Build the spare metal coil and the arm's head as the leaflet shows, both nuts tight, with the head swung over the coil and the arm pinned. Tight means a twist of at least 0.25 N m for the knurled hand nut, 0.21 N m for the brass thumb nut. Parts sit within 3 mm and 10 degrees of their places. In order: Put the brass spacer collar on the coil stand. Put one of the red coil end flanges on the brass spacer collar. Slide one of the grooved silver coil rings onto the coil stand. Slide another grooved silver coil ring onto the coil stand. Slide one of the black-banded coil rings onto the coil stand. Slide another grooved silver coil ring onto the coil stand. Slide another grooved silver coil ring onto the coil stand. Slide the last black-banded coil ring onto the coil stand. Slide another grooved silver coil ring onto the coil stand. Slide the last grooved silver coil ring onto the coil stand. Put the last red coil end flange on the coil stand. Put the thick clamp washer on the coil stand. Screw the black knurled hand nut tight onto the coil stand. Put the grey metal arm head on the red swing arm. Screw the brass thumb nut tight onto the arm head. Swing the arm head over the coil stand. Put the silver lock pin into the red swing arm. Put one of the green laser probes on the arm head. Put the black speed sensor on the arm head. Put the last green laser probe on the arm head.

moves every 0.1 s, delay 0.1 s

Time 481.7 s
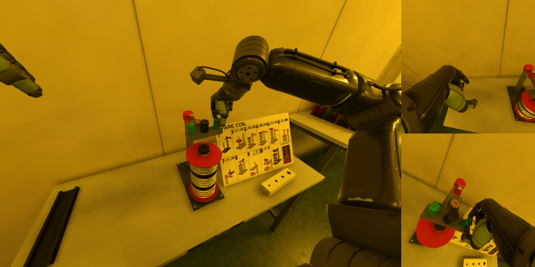C534 R514555350500600500477500597007t518531607i518561608m506545563r490543556l478542551e593529313 L443510297520592533575508434029t515484625i515423625m506457574r490459566l479461560e394501227 E477534

R500501499
R500501498
R500502498
hold
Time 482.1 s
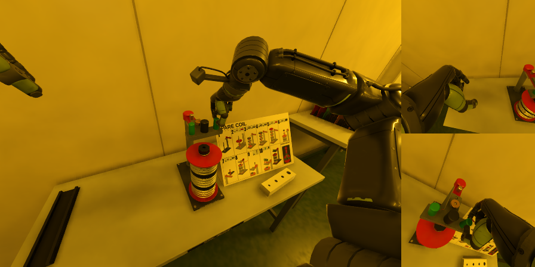C534 R514556350500600500477500597007t518531607i518561608m506545563r490543556l478542551e593529313 L443510297520592533575508434029t515484625i515423625m506457574r490459566l479461560e395501227 E477534

R499501497
R499500497
R500500498
R500500499
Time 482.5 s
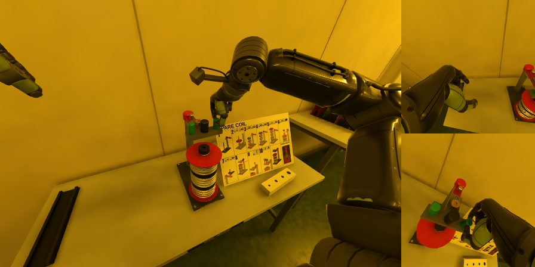C534 R514556350500600500477500597007t518531606i518561608m506545563r490543556l478542551e593529313 L443510297520592533575508434029t515484625i515423625m506457574r490459566l479461560e394501227 E477534

R500501499
hold
R499501498
R498500498
R498500497
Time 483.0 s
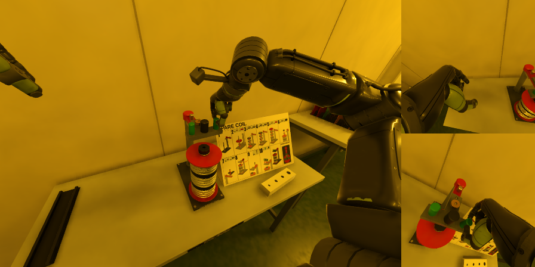C534 R514556350500600500477500597007t518531606i518561608m506545563r490543556l478542551e593529313 L443510297520592533575508434029t515484625i515423625m506457574r490459566l479461560e394501227 E477534

R497499497
R497498499
R499499500
R500500499
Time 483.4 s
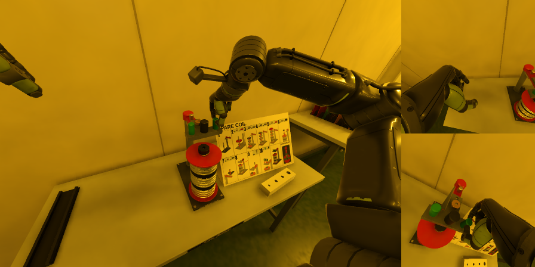C534 R513555350500600500477500597007t518531607i518561608m506545563r490543556l478542551e592529314 L443510297520592533575508434029t515484625i515423625m506457574r490459566l479461560e394501227 E477534

R500501499
hold
R499502499
R498501499
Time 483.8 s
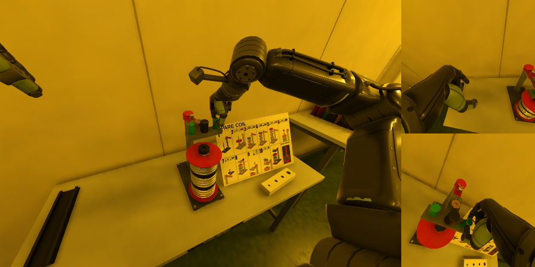C534 R514556350500600500477500597007t518531606i518561608m506545563r490543556l478542551e592529314 L443510297520592533575508434029t515484625i515423625m506457574r490459566l479461560e394501227 E477534

R498500500
hold
R498499500
R499498501
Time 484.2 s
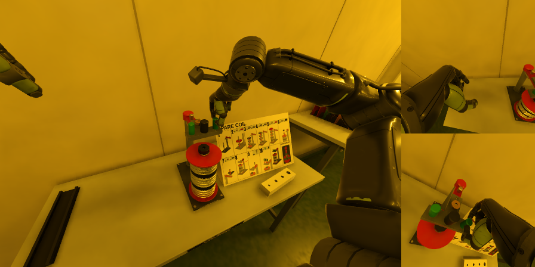C534 R513556351500600500477500597007t518531606i518561608m506545563r490543556l478542551e592529314 L443510297520592533575508434029t515484625i515423625m506457574r490459566l479461560e394501227 E477534

R500499502
R501498501
hold
R500499499
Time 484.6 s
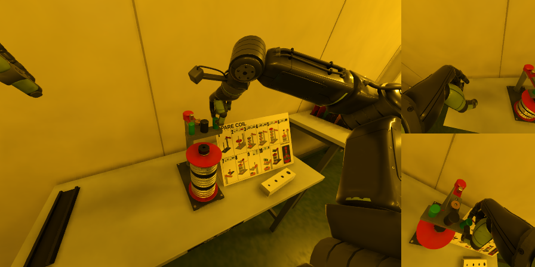C534 R514555351500600499477500597007t518531607i518561608m506545563r490543556l478542551e592529314 L443510297520592533575508434029t515484625i515423625m506457574r490459566l479461560e394501228 E477534

R499500499
R499501499
hold
R500502500
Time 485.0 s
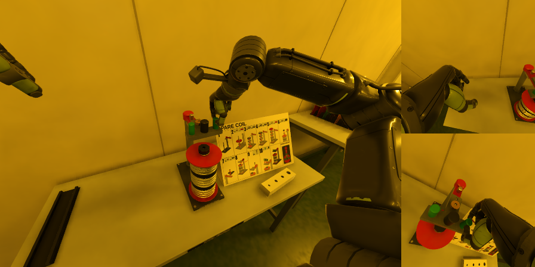C534 R513555351500600500477500597007t518531607i518561608m506545563r490543556l478542551e592529314 L443510297520592533575508434029t515484625i515423625m506457574r490459566l479461560e394501228 E477534

hold
R501500501
hold
R500500500t499506498
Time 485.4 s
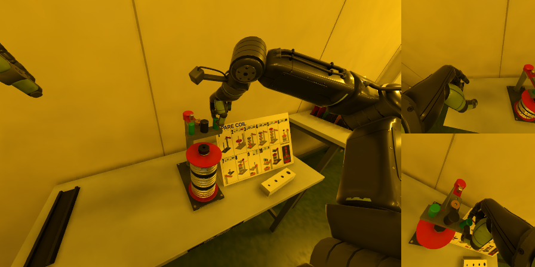C534 R514555351500600500477500597007t518531607i518561608m506545563r490543556l478542551e593529314 L443510297520592533575508434029t515484625i515423625m506457574r490459566l479461560e394501228 E477534

R500501499
hold
R500502500
hold
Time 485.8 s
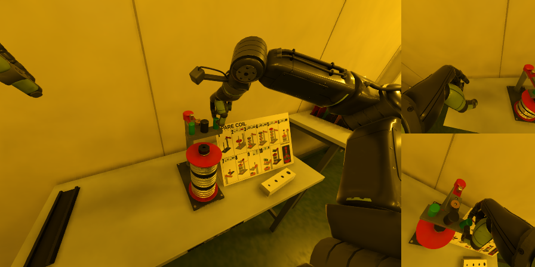C534 R514556351500600500477500597007t517531607i518561608m506545563r490543556l478542551e593529314 L443510297520592533575508434029t515484625i515423625m506457574r490459566l479461560e394501228 E477534

R502500500
R503500500
hold
R502499498
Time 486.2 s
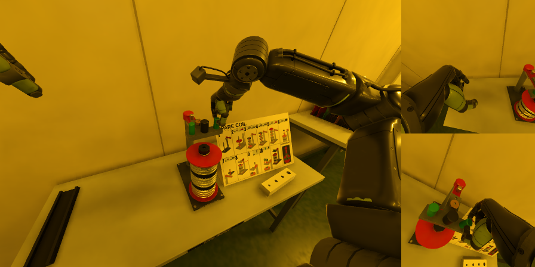C534 R515555351500600500477500597007t517531607i518561608m506545563r490543556l478542551e593530314 L443510297520592533575508434029t515484625i515423625m506457574r490459566l479461560e395501227 E477534

hold
R501499498
R502498497
R501498498
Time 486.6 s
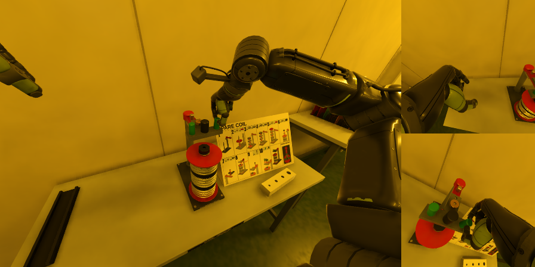C534 R515555350500600500477500597007t517531607i518561608m506545563r490543556l478542551e594529313 L443510297520592533575508434029t515484625i515423625m506457574r490459566l479461560e395501227 E477534

R500500499
R500501499
hold
R501502498
hold
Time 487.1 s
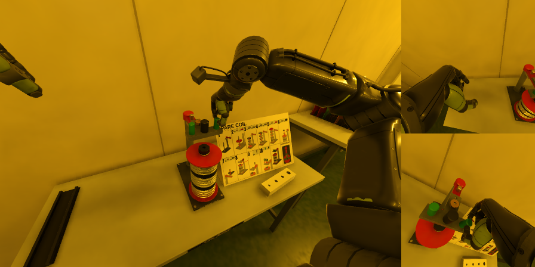C534 R515555350499600500477500597007t517531607i518561607m506545563r490543556l478542551e594530313 L443510297520592533575508434029t515484625i515423625m506457574r490459566l479461560e395501227 E477534

R500500496
R500500498
hold
R500501499
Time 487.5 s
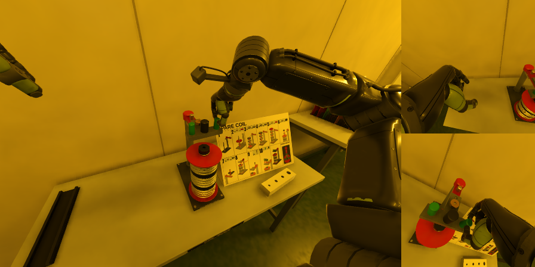C534 R515555350500600500477500597007t517531607i518561608m506545563r490543556l478542551e593530313 L443510297520592533575508434029t515484625i515423625m506457574r490459566l479461560e395501227 E477534

hold
R500502499
R500501498
R499500496
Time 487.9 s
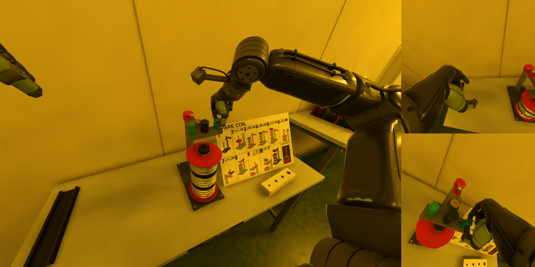C534 R515556350500600500477500597007t517531607i518561607m506545563r490543556l478542551e593530313 L443510297520592533575508434029t515484625i515423625m506457574r490459566l479461560e395501227 E477534

R500500498
R500501499
hold
R500502498
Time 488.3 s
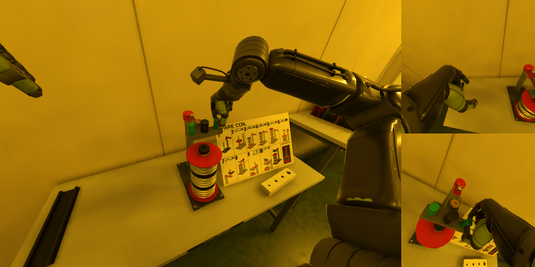C534 R514556350500600500477500597007t517531607i518561608m506545563r490543556l478542551e593530314 L443510297520592533575508434029t515484625i515423625m506457574r490459566l479461560e394501227 E477534

hold
R499501497
R499500497
R500500498
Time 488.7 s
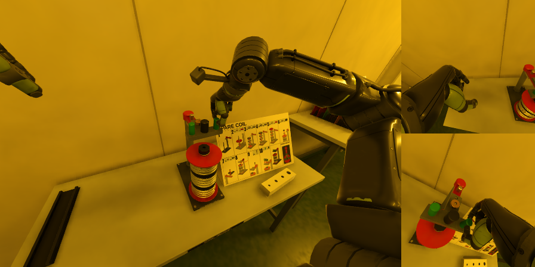C534 R514556350500600500477500597007t517531607i518561608m506545563r490543556l478542551e593529314 L443510297520592533575508434029t515484625i515423625m506457574r490459566l479461560e394501227 E477534

R500501498
hold
R500502498
hold
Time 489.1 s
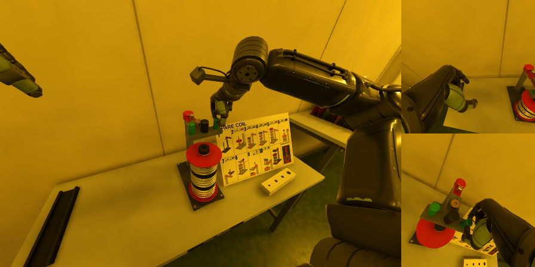C534 R514556350499600500477500597007t517531607i518561607m506545563r490543556l478542551e593530314 L443510297520592533575508434029t515484625i515423625m506457574r490459566l479461560e394501227 E477534

R499500498
R499500497
Rt501506497
R499501498
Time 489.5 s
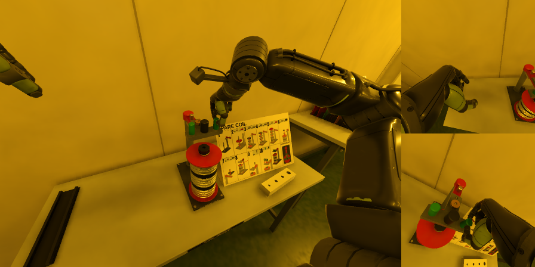C534 R514556350500600500477500597007t517531607i518561608m506545563r490543556l478542551e593529314 L443510297520592533575508434029t515484625i515423625m506457574r490459566l479461560e394501227 E477534

hold
R499502498
R499501498
R498500498
hold
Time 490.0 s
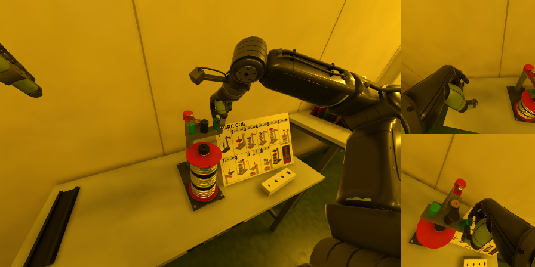C534 R514556350500600500477500597007t517531607i518561608m506545563r490543556l478542551e593529314 L443510297520592533575508434029t515484625i515423625m506457574r490459566l479461560e394501227 E477534

R499500499
hold
R499501499
R499502499
R498501498
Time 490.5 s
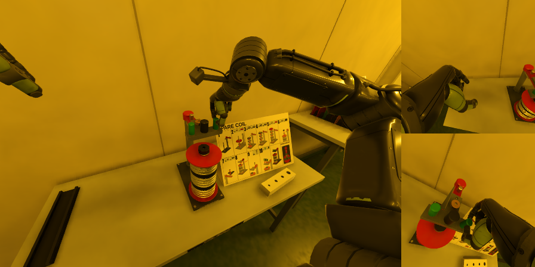C534 R514556350500600500477500597007t517531607i518561607m506545563r490543556l478542551e593530314 L443510297520592533575508434029t515484625i515423625m506457574r490459566l479461560e394501227 E477534

R498500499
R498500500
hold
R499501500
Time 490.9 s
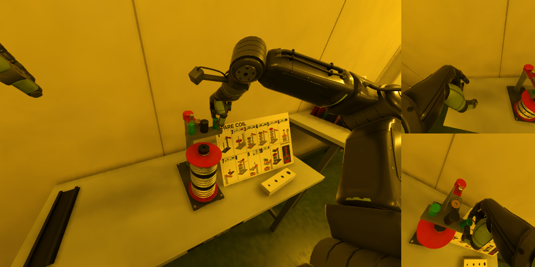C534 R514556350500600500477500597007t517531607i518561608m506545563r490543556l478542551e592529314 L443510297520592533575508434029t515484625i515423625m506457574r490459566l479461560e394501227 E477534

hold
R499502499
R498501500
R498500500
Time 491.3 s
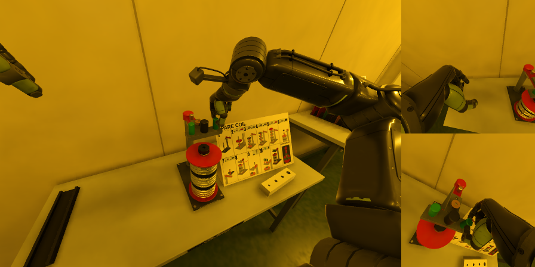C534 R513556351499600500477500597007t517531606i518561608m506545563r490543556l478542551e592530314 L443510297520592533575508434029t515484625i515423625m506457574r490459566l479461560e394501228 E477534

hold
hold
R500501499
hold
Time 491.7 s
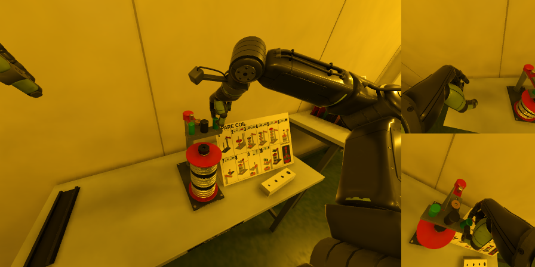C534 R514556351500600500477500597007t517531607i518561608m506545563r490543556l478542551e592530314 L443510297520592533575508434029t515484625i515423625m506457574r490459566l479461560e394501227 E477534

R499501500
R498500500
R498500501
R498500501
